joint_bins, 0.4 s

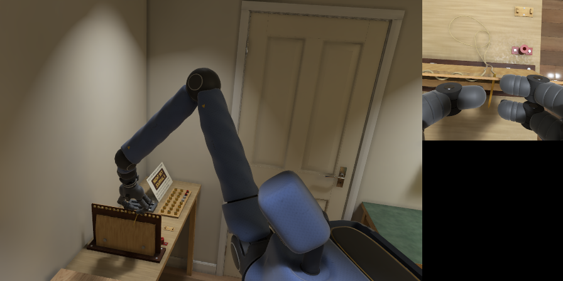R joints -11 147 -38 116 -40 19 -41, 411 -828 255, -14 -33 -93, -91 42 -1, 13, tips 0 -19 158, 15 17 160, -15 17 160. Torso joints 646. Base. Camera 442 474 1073, -26 -91 -33, -97 25 7

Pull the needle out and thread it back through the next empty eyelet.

95 120 164 141 77 80 159 22 128 128 128 128 128 128 128 128 128 128 128 128 128
